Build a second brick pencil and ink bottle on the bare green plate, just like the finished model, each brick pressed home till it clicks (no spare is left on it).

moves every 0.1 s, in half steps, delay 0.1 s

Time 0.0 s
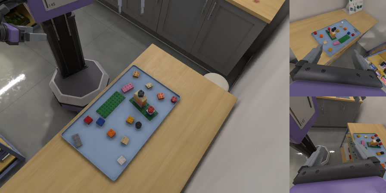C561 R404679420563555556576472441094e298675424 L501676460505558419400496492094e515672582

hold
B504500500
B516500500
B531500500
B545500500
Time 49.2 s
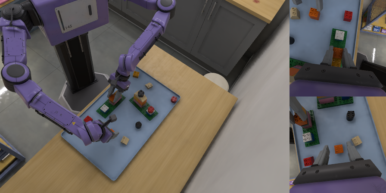C561 R485744339535585539574500433056e398678363 L482744380468586460421500562030e543672470

L500526500502500498500
L500524500
hold
hold
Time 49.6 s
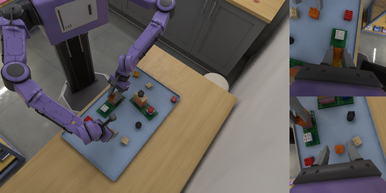C561 R485743340535585539574500433056e398678363 L482744380469586459421501562030e543673470

R502516496 L500512500
R502528496500498500500 L500504502
R502538496 L500502502
R500538498 L500500502502500498513
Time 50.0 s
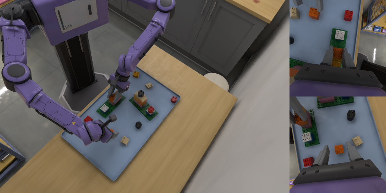C561 R485745339535585539575500433056e398679363 L482744380469586459421501562030e543673470

R500532502
R500526502 L500494500
R500516500 L500474500
R500508500500500500460 L504454504502500500513
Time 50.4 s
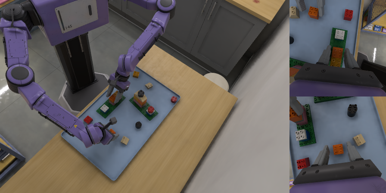C561 R485751339535585539575500434056e400682364 L482744380469586460421501562043e543672470

R500502500500500500460 L520446533502492500500
R500498500500500500460 L541452564502484500500
R500496500500500500469 L559468593504476498500
R500490502 L569482608504472498500
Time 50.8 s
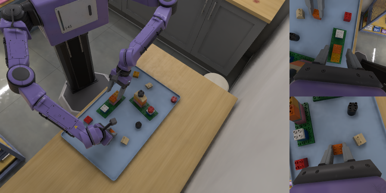C561 R485752339535585539575500434030e400682364 L485737384471587460419500559056e545667475

R500474506 L573496612504470498500
R499456512 L572504614504470498500
R498436538 L571512612504472498500
R497424566500498500500 L569518612506472498500
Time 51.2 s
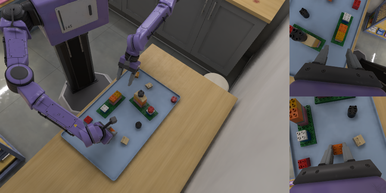C561 R485749340535585539575500434030e399680364 L498734403479588457410500544056e551665496

R495428594500496500500 L567528607506472498500
R497438608500494500500 L559534597506474498500
R496454620 L544540572504482498500
R496466622502494500500 L528542543502490498500
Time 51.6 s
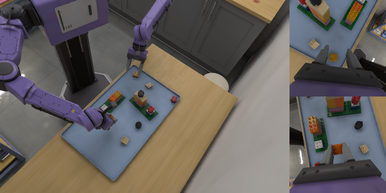C561 R485737353534585539576499435030e389673362 L509738421487589456404500529056e552668518

R496480622502494500500 L513532521502494500500
R496492614502494500500
R497506592
R499518568
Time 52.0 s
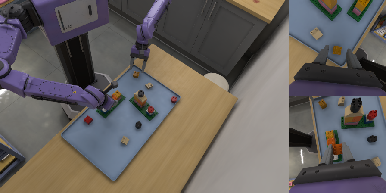C561 R485732374533585540578500437030e384670361 L513744426489589456403500524056e550671524

R498526538500498500500
R499526516
R500518502
R500510500
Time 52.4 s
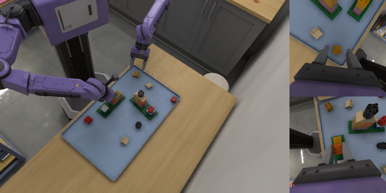C561 R485736383532585541579500438030e385671361 L513744427489589457403500524056e550671524

hold
hold
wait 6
R500502500
R498506500
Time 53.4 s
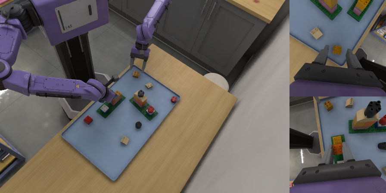C561 R485737383532585541579500438030e385672361 L513744426489589457403500524056e550671524

R498510500502500500500
R500512500
R500514500
R500516500498500500500
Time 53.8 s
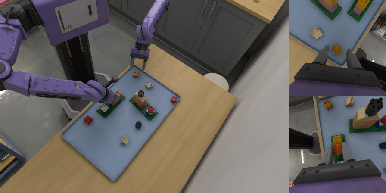C561 R484739383532585541579500438030e385673361 L513744426489589457403500524056e550671524

R500522500
R500528500498500502500
hold
hold
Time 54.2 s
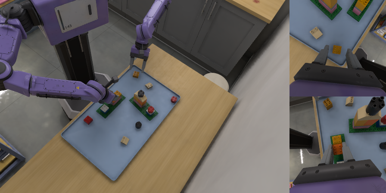C561 R484740383533585541579499438030e385673361 L513744427489589456403500524056e550670524

hold
R500512500 L502516496
R500502500 L502530496
L502542498500502500500
R500500500500500502513 L500540498
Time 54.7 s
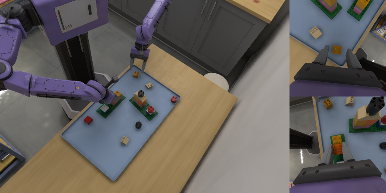C561 R484740383533585541579499438030e385673361 L513746427489589457403500524056e551671523

L500534500
R500494500 L498526502
R500476500 L500518502
R500456498500502500513 L500510500500500500460
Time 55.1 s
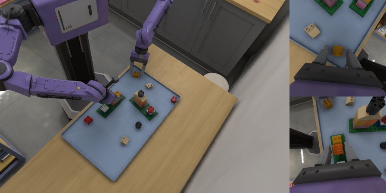C561 R484740383532586541579500438043e385673361 L513752426489589457403500525056e551672522

R507450482498514502500 L500502498500500500460
R514458463498526504500 L500498500500500500460
R521472445498538506500 L500496500500500500469
R523486439500542506500 L500492500
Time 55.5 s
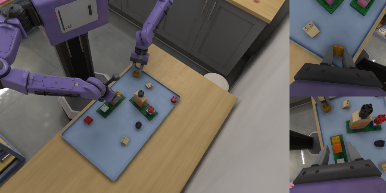C561 R485732380534586538574500433056e384669361 L513753426489589457403500525030e551673521

R523494437500544506500 L498476496
R523500437498544506500 L493456488500502500500e500490498
R523502437498544508500 L480434467500510500500e503482472
R523504437498544508500 L463424442500518500500e509474442
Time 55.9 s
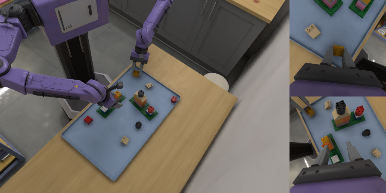C561 R489731370539588528555503417056e386668361 L513750426489589457403500525030e551672521

R523506437498544506500 L450428417500526500500
R521508437498544506500 L441440403500530500500
R521508437498544506500 L435454397500532500500
R519510437498544506500 L433466395498534500500
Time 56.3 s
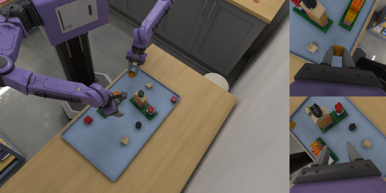C561 R493732359541590517531504405056e389667362 L505738414483590459407500537030e552667508

R521510437498544506500 L433480395498534500500
R521512437498544506500 L437492401498532502500
R521514437498544508500 L450508417498526502500
R519518437496544508500 L465520440498518500500
